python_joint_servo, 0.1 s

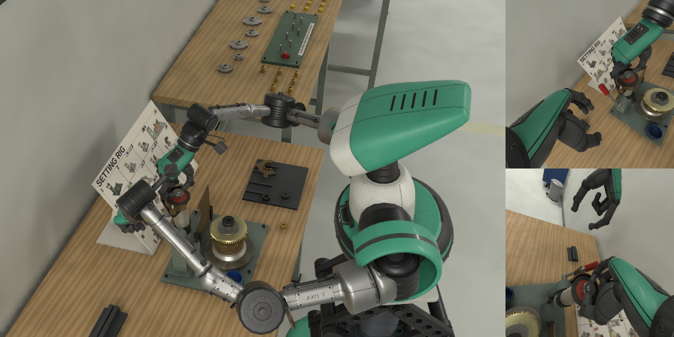R joints 80 44 -54 102 75 -79 12, 543 -108 292, 0 1 -100, 77 64 0, 13, tips 17 27 107, 18 65 108, 6 45 63, -10 43 56, -22 42 51. L joints 87 18 -43 66 75 -98 2, 584 60 342, -29 -7 -95, -71 69 17, 45, tips 15 -17 124, 23 -77 125, 6 -77 125, -10 -40 66, -21 -39 60. Torso joints 241. Base. Camera 350 922 1321, 0 -74 -67, -100 0 1
right.servo_j([1.401, 0.766, -0.946, 1.783, 1.304, -1.380, 0.204])
right.gripper.move(0.013)
right.move_thumb(0.017, 0.027, 0.107)
right.move_index(0.018, 0.065, 0.108)
right.move_middle(0.006, 0.045, 0.063)
right.move_ring(-0.010, 0.043, 0.056)
right.move_little(-0.022, 0.042, 0.051)
left.servo_j([1.523, 0.313, -0.745, 1.148, 1.314, -1.703, 0.030])
left.gripper.move(0.045)
left.move_thumb(0.015, -0.017, 0.124)
left.move_index(0.023, -0.077, 0.125)
left.move_middle(0.006, -0.077, 0.125)
left.move_ring(-0.010, -0.040, 0.066)
left.move_little(-0.021, -0.039, 0.060)
torso.move(0.241)
base.move(0.000, 0.000, 0.000)

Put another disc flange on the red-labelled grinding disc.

right.servo_j([1.388, 0.768, -0.951, 1.791, 1.293, -1.367, 0.207])
right.gripper.move(0.000)
right.move_thumb(0.017, 0.030, 0.105)
right.move_index(0.018, 0.060, 0.106)
right.move_ring(-0.010, 0.044, 0.055)
right.move_little(-0.021, 0.041, 0.051)
left.servo_j([1.523, 0.314, -0.744, 1.148, 1.314, -1.703, 0.029])
